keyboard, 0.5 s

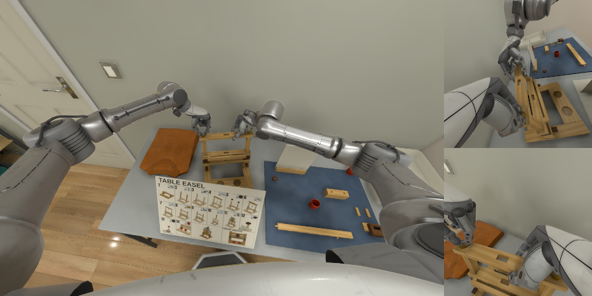R 55 578 539, -51 83 -21, -11 17 98, 18, tips 14 25 134, 17 71 135, 7 49 68, -12 46 61. L -91 556 525, -1 98 -19, -93 -8 -37, 0, tips 17 -40 133, 17 -65 135, 7 -48 68, -11 -46 61. Base. Camera 825, 0 79 62, 100 0 0

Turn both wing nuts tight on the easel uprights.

R> x16 thumb 2 15 -5 index 2 -13 -5 ring 0 0 1 L> f1 w1 i1 e28 l5 x1 thumb -1 1 1
